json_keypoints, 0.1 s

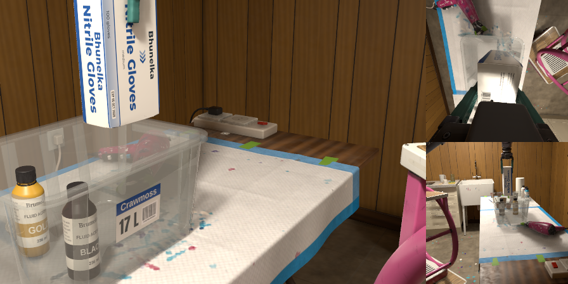R 645 521 396, -7 7 -99, -73 -68 0, 65. Camera -198 526 442, 94 -18 -30, -19 -98 0
{"arm": {"points": [653.1, 512.6, 515.7, 675.7, 550.5, 396.2, 613.4, 492.3, 396.4]}}

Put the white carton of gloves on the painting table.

{"arm": {"points": [674.4, 468.5, 521.1, 697.8, 504.6, 401.9, 635.1, 452.8, 401.7]}}
